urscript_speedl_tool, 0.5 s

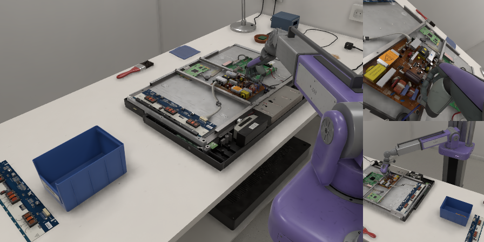R 307 722 1244, 11 98 -16, -66 19 72, 0, tips 18 41 104, 20 53 102, 7 33 71, -8 29 65, -17 31 57. Camera 1596, -1 59 80, 100 2 0

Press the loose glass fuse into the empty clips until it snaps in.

speedl(in_tool([0.000, 0.000, 0.007, 0.00, 0.00, 0.00]), a=5)
rq_move(255)
set_thumb([0.002, 0.001, -0.003])
set_index([-0.001, 0.002, 0.003])
set_middle([0.000, 0.000, 0.000])
set_ring([-0.002, 0.001, -0.002])
set_little([0.000, 0.000, 0.000])
